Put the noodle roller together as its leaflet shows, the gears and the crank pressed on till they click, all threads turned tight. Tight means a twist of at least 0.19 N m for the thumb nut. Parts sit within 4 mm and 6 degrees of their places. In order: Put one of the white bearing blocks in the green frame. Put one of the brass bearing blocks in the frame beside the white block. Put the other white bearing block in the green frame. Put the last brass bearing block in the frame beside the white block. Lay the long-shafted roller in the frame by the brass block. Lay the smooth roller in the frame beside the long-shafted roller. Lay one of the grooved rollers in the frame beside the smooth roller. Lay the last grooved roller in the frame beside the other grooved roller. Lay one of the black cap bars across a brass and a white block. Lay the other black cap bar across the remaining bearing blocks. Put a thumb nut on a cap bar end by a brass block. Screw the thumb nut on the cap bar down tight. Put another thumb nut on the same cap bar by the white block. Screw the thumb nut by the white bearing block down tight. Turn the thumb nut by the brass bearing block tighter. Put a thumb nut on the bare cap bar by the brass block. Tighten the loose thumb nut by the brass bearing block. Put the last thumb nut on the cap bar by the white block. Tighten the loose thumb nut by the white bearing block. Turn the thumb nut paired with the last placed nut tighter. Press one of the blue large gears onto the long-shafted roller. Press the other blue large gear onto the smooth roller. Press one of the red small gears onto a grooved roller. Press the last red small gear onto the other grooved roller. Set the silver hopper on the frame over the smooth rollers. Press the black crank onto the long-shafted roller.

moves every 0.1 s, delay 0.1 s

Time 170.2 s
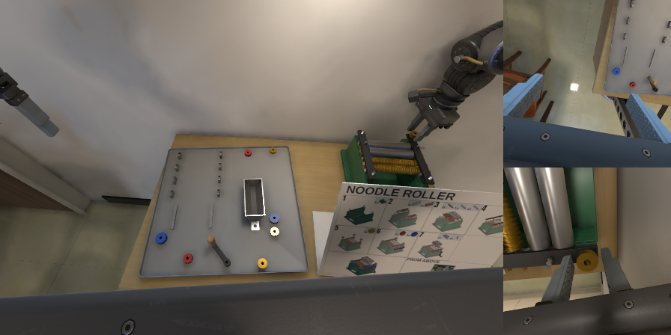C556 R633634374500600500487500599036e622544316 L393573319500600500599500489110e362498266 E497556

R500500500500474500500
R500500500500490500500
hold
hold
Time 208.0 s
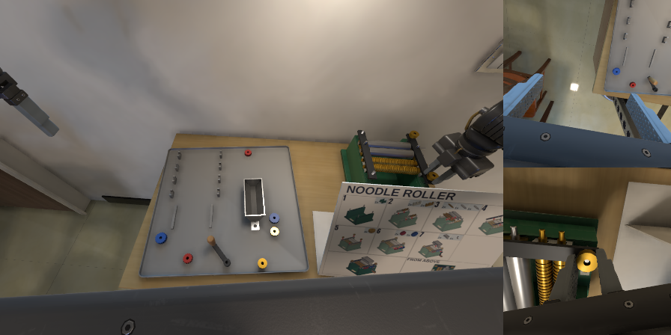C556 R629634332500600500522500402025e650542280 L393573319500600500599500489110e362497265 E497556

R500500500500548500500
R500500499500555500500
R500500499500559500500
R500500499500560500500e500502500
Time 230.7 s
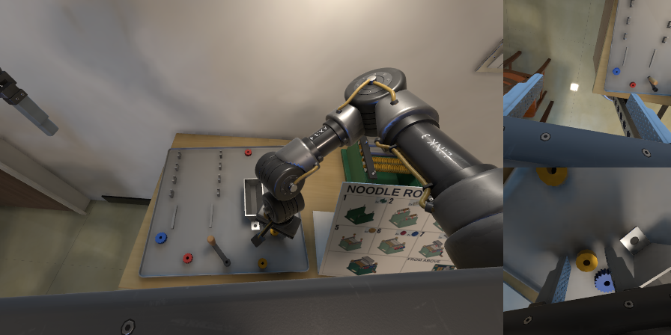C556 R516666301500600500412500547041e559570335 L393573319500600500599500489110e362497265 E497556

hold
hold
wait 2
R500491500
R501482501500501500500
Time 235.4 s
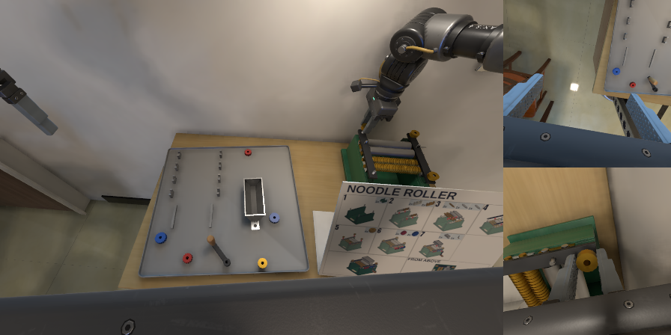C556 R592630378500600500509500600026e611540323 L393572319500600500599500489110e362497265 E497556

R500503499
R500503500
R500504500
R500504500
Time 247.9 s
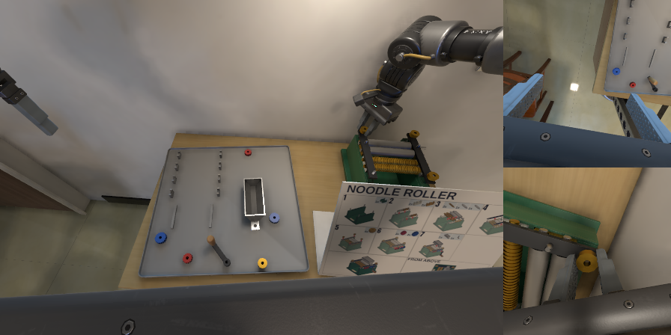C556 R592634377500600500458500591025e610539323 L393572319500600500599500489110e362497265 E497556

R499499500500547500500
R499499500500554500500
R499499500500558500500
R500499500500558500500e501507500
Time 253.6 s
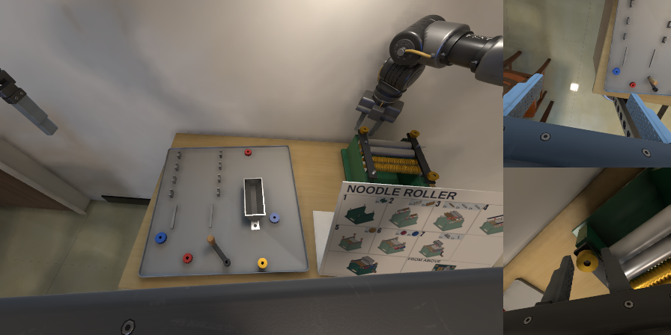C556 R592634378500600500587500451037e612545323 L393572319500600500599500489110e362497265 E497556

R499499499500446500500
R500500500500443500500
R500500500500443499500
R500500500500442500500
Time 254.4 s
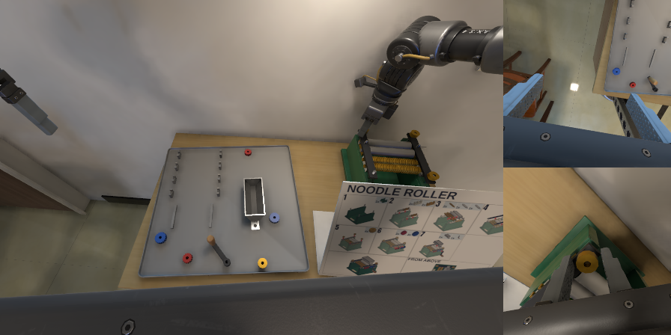C556 R592634378500600500554500584037e610539324 L393572319500600500599500489110e362497265 E497556

R500500500500443500500e500500500
R500500500500448500500e502502499
R500499500500457500475
R500500499500475500500
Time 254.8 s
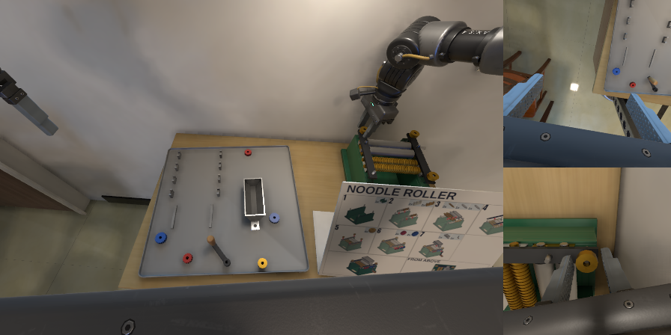C556 R592634378500600500478500598037e610540324 L393572319500600500599500489110e362497265 E497556

R500500500500490500500
hold
hold
hold
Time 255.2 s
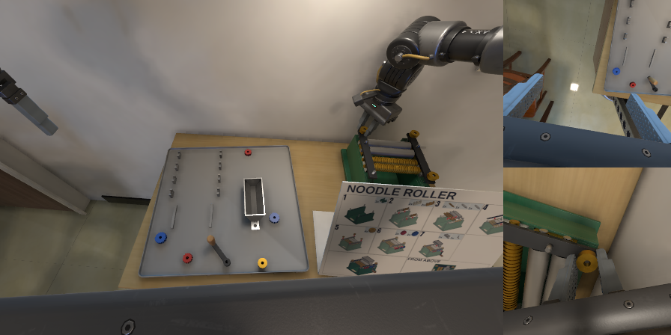C556 R592634378500600500457500590025e609539324 L393572319500600500599500489110e362497265 E497556

hold
R500500500501516500500
R500500500501533500500
R500500500500547500500
R500500500500554500500
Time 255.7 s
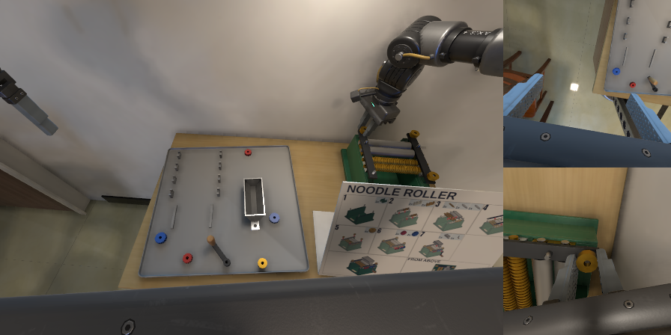C556 R592634377500600500484500599025e610540323 L393572319500600500599500489110e362497265 E497556

R500500500500558500500e504510499
R500500500500558500500
R500500500500557500500e500503500
R500500500500558500500
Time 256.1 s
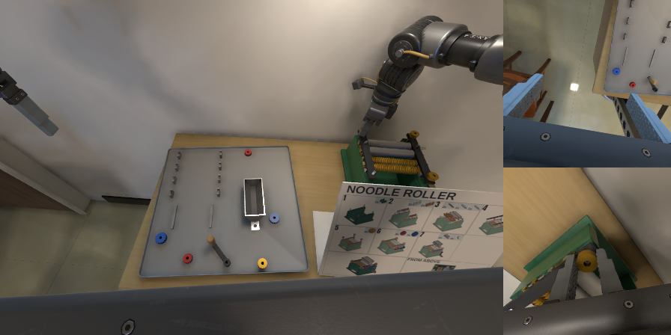C556 R592634377500600500560500580025e611545323 L393573319500600500599500489110e362497265 E497556

R500500500500558500500e500498500
R500500500500558500500
R500500500500558500500e500498500
R500500500500558500500
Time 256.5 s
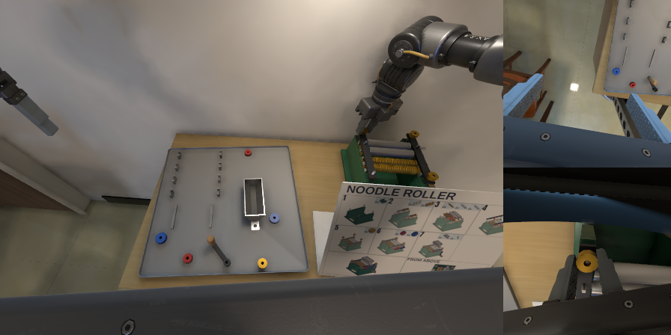C556 R592634378500600500599500512025e611545323 L393573319500600500599500489110e362497265 E497556

R500500500500551500500e502502499
R500500500500542500511
R499500500500526500500
hold
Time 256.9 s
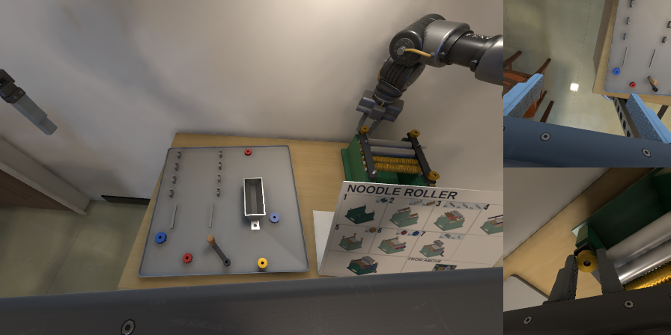C556 R592633378499600500586500448031e612545323 L393572319500600500599500489110e362497265 E497556

hold
R500500500500497500500
R501500500500484500500
R501500500500468500500
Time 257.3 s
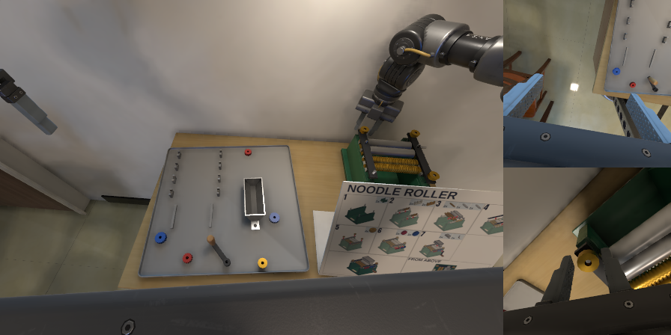C556 R592633378500600500585500447036e612546323 L393572319500600500599500489110e362497265 E497556

R500500499500454500500
R499500500500447500500e497488501
R500499500500443500500
R500499500500442500500
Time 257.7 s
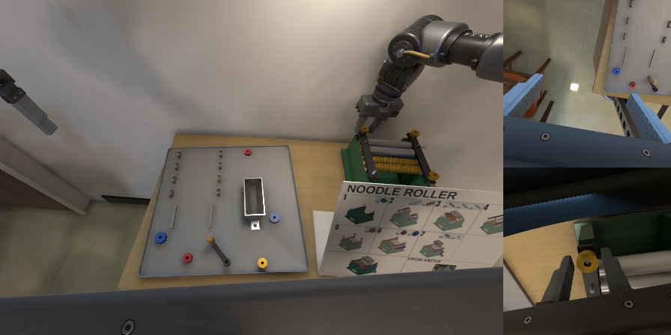C556 R592634378500600500600500509036e611544323 L393572319500600500599500489110e362497265 E497556

R500500500500442500500
R500500500500442500500
R501500500501442500500
R500500499501441500500e502500499
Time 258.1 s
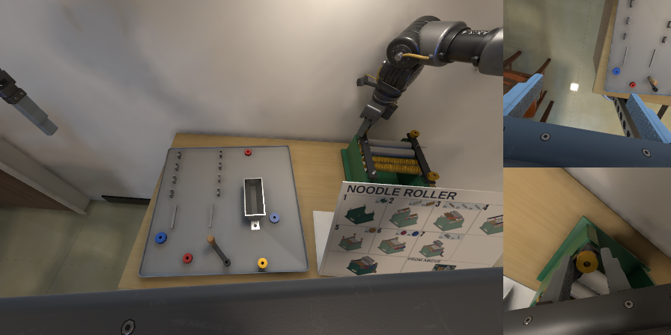C556 R592634378500600500562500578036e610540324 L393572319500600500599500489110e362497265 E497556

R500500500500442500500
R500500500500443500500e499502501
R500500500500449500500
R500500500500457500475e502502499
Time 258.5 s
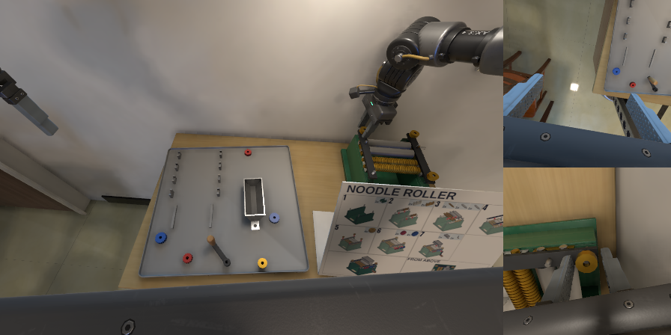C556 R592634378500600500487500599036e610540324 L393572319500600500599500489110e362497265 E497556

R500499500500474500500
hold
hold
hold
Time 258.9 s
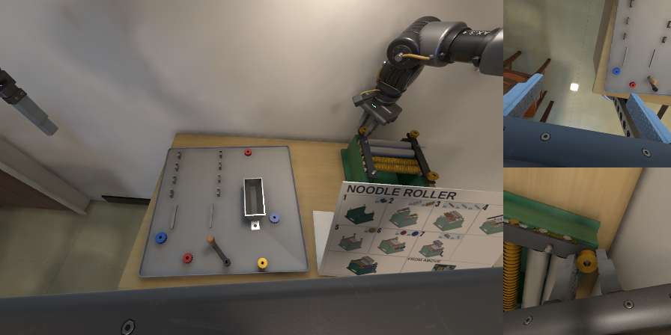C556 R592634378500600500457500590024e610540324 L393572319500600500599500489110e362497265 E497556

hold
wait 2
R500500500500516500500
R500500500500533500500
R500500500500546500500
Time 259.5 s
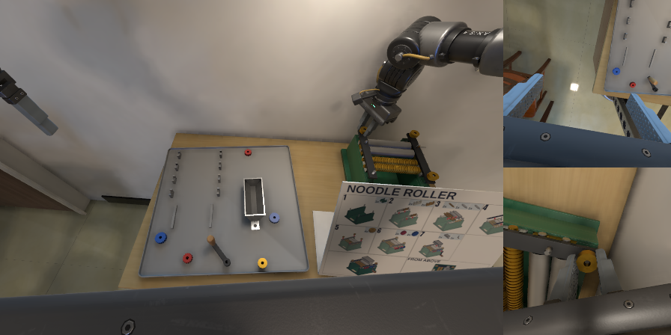C556 R592634377500600500470500595024e610540324 L393572319500600500599500489110e362497265 E497556

R500500500500553500500
R500500500500557500500
R500500500500558500500e500503500
R500500500500559500500
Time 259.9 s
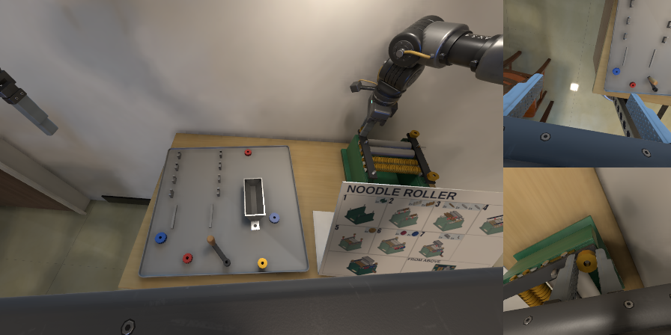C556 R592634377500600500542500591024e612545323 L393572319500600500599500489110e362497265 E497556

R500500500500559500500e500500500
R500500500500558500500e500500500
R500500500500558500500e497496501
R500500500500559500500
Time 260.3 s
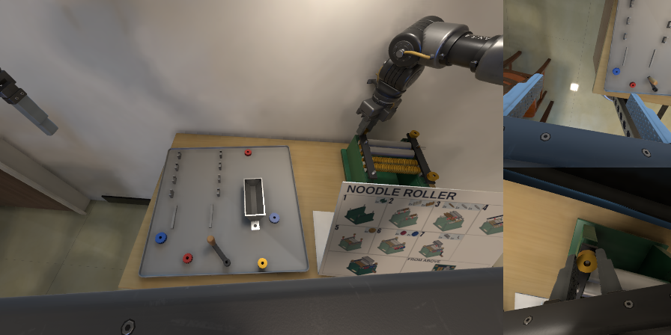C556 R592634378500600500595500532024e612545323 L393572319500600500599500489110e362497265 E497556

R500500500500557500500e500500500
R500500500500552500500
R500500500500543500513
R500500500500526500500
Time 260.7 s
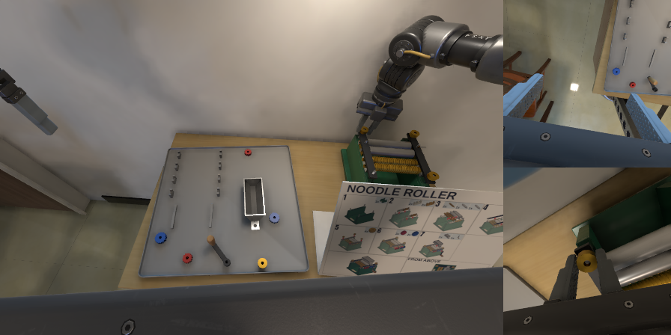C556 R592634378500600500591500458024e612545323 L393572319500600500599500489110e362497265 E497556

R499500500500510500500
hold
hold
hold
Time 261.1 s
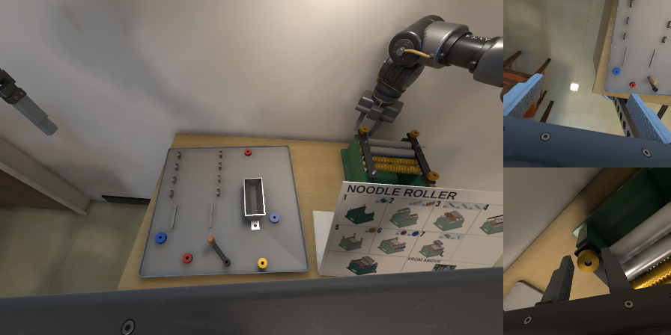C556 R592634378500600500583500445037e612546323 L393572319500600500599500489110e362497265 E497556

R500491499
R499483499500498500500
R493480496500493500500e502481497
R484484491500487500500e500480498
R473490484500477500500e500483498
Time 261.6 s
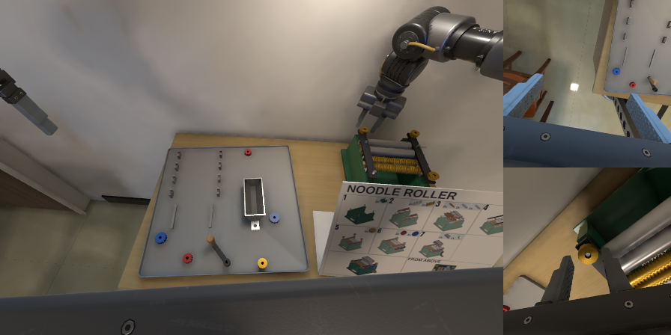C556 R591629377500600500585500448037e612543322 L393572319500600500599500489110e362497265 E497556

R465495478500469500503e499489499
R456497473500461500500e494490502
R451497470499456500500e490489504
R447496467499453500500
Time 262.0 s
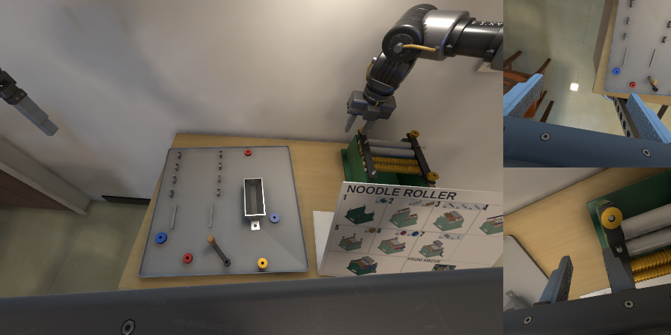C556 R578626369500600501599500485040e612537322 L393572319500600500599500489110e362497265 E497556

R445496467500453500500
R445496467500453500500
R446497468499453500500e472490512
R446497468499452500503e466489513
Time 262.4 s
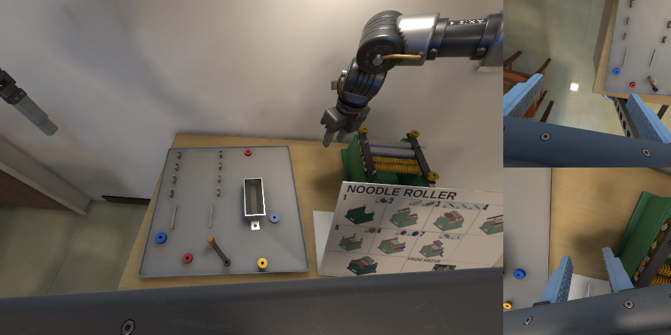C556 R557625355500600501587499549040e605533325 L393572319500600500599500489110e362497265 E497556

R447497467499453500500e461491513
R447497466499453500500e460493512
R449499465500453500500e458494511
R453503462500453501500e457496509
